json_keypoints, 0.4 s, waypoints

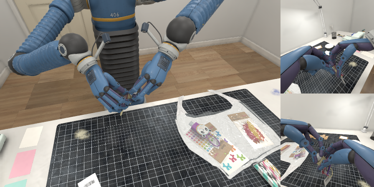R 871 -47 915, 9 69 -72, 99 -14 -1, 30, tips 14 16 144, 23 61 142, 6 61 142, -11 68 137. L 873 -25 941, -15 -57 -81, -94 34 -7, 13, tips 14 -24 144, 23 -49 142, 6 -55 142, -9 -36 57. Camera 1247 -87 1290, -70 16 -69, 23 97 -1
{"right": {"points": [860.9, -129.3, 1001.2, 846.5, -43.3, 915.0, 896.1, -50.2, 914.4], "thumb": [14.2, 15.5, 144.5], "index": [23.1, 60.7, 141.9], "middle": [5.6, 60.5, 142.5], "ring": [-11.3, 68.2, 137.2]}, "left": {"points": [890.2, 43.2, 1037.7, 857.4, -19.5, 939.4, 888.2, -30.7, 941.7], "thumb": [13.6, -23.9, 144.3], "index": [23.0, -48.9, 141.6], "middle": [6.2, -54.7, 142.4], "ring": [-8.9, -36.3, 57.5]}}

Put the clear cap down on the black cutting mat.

{"right": {"points": [861.0, -128.9, 1001.3, 854.2, -44.2, 914.9, 888.8, -49.0, 914.4], "thumb": [16.5, 48.6, 143.5], "index": [21.0, 44.1, 135.9], "middle": [5.3, 50.0, 137.7], "ring": [-11.1, 63.3, 135.6]}, "left": {"points": [892.4, 43.0, 1038.0, 866.1, -27.0, 943.6, 884.5, -22.5, 937.2], "thumb": [15.6, -32.8, 144.3], "index": [22.8, -48.0, 141.5], "middle": [6.4, -47.2, 139.3], "ring": [-8.9, -36.3, 57.4]}}
